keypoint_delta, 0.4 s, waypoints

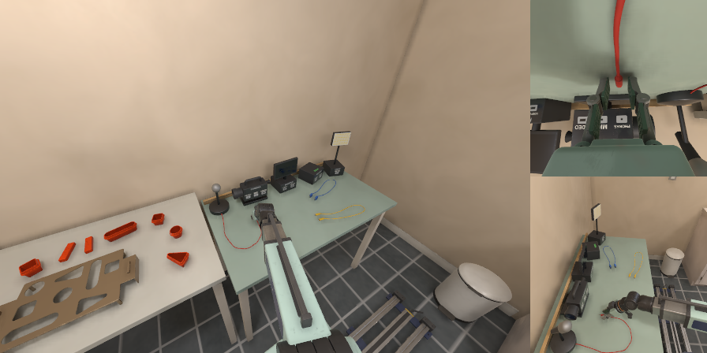R -54 799 752, -24 78 58, -93 0 -38, 28. Base. Camera 819, 0 57 82, 100 0 0

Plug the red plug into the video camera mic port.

R499500499475499490527500511
